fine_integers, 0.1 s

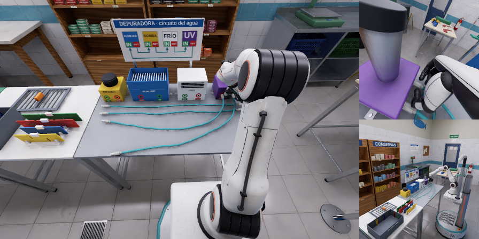R 693 -216 46, 29 4 -96, 2 -100 -3, 16, tips 24 40 155, 24 93 157, 9 61 105, -14 57 94, -31 55 84. Base. Head -2 52. Camera 17 153 688, 61 -2 -79, -3 -100 0
69282,-21628,4626,-30715,-288,-4479,1612,2414,3998,15520,2415,9335,15672,871,6144,10500,-1401,5721,9378,-3050,5524,8409,0,0,0,-349,9067

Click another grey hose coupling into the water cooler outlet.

67631,-19547,6350,-30740,-1126,-4234,1566,2436,4040,15445,2413,9259,15661,914,6155,10490,-1417,5763,9302,-3023,5536,8414,1,4,1,-332,9081
